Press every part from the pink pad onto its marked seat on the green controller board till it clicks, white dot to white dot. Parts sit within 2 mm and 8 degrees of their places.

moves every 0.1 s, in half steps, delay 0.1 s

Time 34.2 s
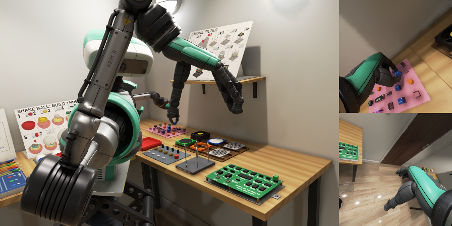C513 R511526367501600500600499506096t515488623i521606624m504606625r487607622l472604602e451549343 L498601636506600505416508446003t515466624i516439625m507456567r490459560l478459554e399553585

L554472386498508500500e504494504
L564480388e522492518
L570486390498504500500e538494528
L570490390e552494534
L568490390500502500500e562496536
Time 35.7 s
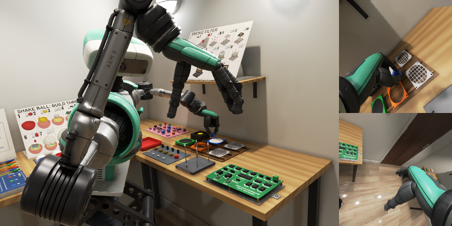C513 R511526367501600500600499506096t515488623i521606624m504606625r487607622l472604602e451549343 L544596544506600504411507456003t515466624i516439625m507456567r490459560l478459554e460543598

L555512376500492500500e646490425
L551514374500486500500e638498405
L533512370498480498500e622502391
L511516372500476498500e605510382
L494518390500480498500e576516396
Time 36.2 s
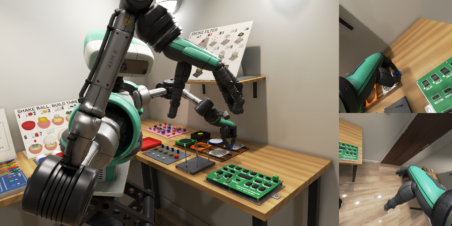C513 R512526367501600500600499506096t515488623i521606624m504606625r487607622l472604602e451549343 L556599510506600504418507444003t515466624i516439625m507456567r490459560l478459554e498541575

L484524416500488500500e548520420
L486526456500494500500e524516454
L494526486
L498516500
hold
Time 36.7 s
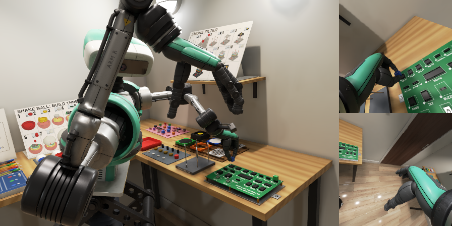C513 R511526367501600500600499506096t515488623i521606624m504606625r487607622l472604602e451549343 L553606495506600506423508437003t515466624i516439625m507456567r490459560l478459554e510545557

hold
hold
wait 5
L500506500500498500500
L500514498500496500500
L500516498
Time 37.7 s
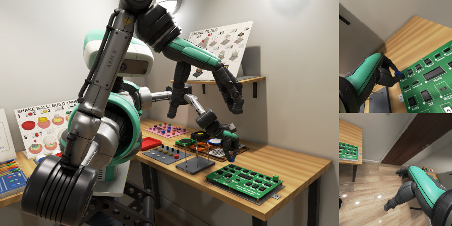C513 R511526367501600500600499506096t515488623i521606624m504606625r487607622l472604602e451549343 L553607495506600506423508436003t515466624i516439625m507456567r490459560l478459554e510547557

L500514500
L500512500
L498508500
L498506500
hold
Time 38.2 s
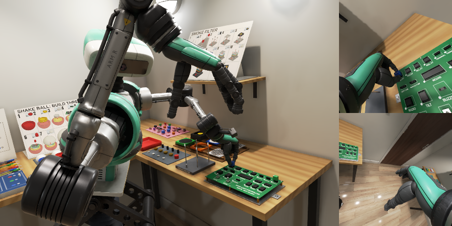C513 R511526367501600500600499506096t515488623i521606624m504606625r487607622l472604602e451549343 L553610494506600506424508436003t515466624i516439625m507456567r490459560l478459554e510548556

L500502500
hold
hold
L500504502t501486496i502512497r500499500
L500506502t503477491i504522492r500499499
L500510502t504470486i506529486m500499498r500499498l500500499
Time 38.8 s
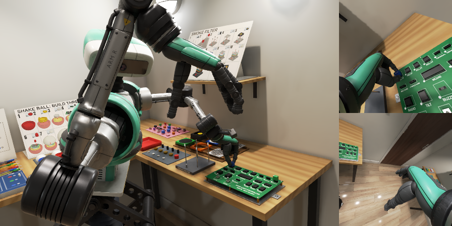C513 R511526367501600500600499506096t515488623i521606624m504606625r487607622l472604602e451549343 L553611494506600506424508436002t515465624i517440625m507456567r490458559l478459554e510548557

L500512502l500499498
L500516502m500499498r500499498
L498520502m500500498l500499498
L498522502t504471487r499499498
L498522502
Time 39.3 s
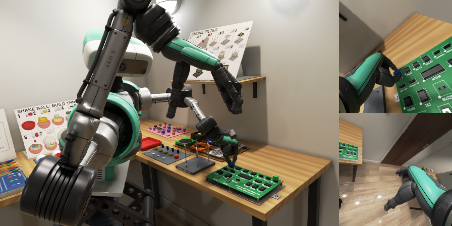C513 R511526367501600500600499506096t515488623i521606624m504606625r487607622l472604602e451549343 L553611494507600505424509436001t515464623i516440625m507455564r490457557l478458551e510549556

hold
L500522504500500504500
hold
hold
L500510502t502478491i504522491
L502500502t500492498i501508498
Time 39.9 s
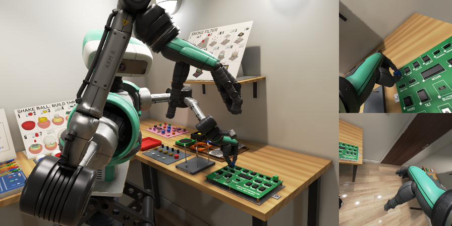C513 R511526367501600500600499506096t515488623i521606624m504606625r487607622l472604602e451549343 L553611494506600505424508436001t515464623i516440625m507455563r489457556l478458551e510549557

L502500502t500501500i500499500
Lt500501500
Lt501501500i500498500
Lt500501500i500498500
Li500498500
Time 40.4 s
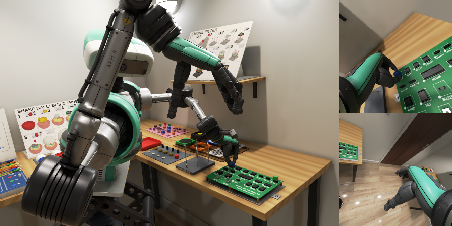C513 R511526367501600500600499506096t515488623i521606624m504606625r487607622l472604602e451549343 L553611494505600505424508436005t515467624i516438625m507455563r489457556l478458551e510549557

Lt500501499i500499500
Li500501500
L500498500
L500494500
L500488500
L500478500e500484500
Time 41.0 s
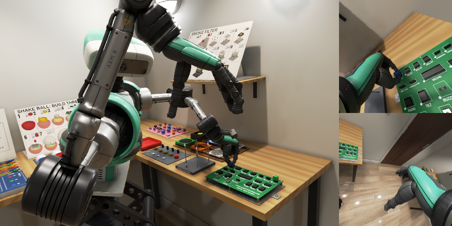C513 R511526367501600500600499506096t515488623i521606624m504606625r487607622l472604602e451549343 L553611495505600505424508436007t515468623i516437625m507455563r489457556l478458551e510549557

L500466504e498478504
L506458522500498500500t500502501i500499500m500502503r500501502l500500502e490476522
L514454548500494500500t500503501i500498500m500501507r500502506l501502505
L514462584500482500500m499501507r500501504l501503506
L510476614500474500500i499498500m499500503r501503504l501501503
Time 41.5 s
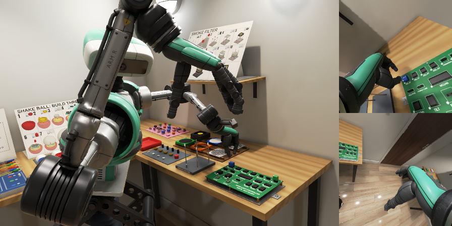C513 R511526367501600500600499506096t515488623i521606624m504606625r487607622l472604602e451549343 L556601502505600506426508433009t515470624i516436625m507457568r490459560l478459554e506543564

L489484624500478500500t500501500m500500502r501502504l500500502e440490582
L467488622m500500502l500500502e424488586
L451490618500502500500r500500502e400494594
L445494618500512500500m500500502r499499502l501501502e378500591
L446498616502522500500m500500502
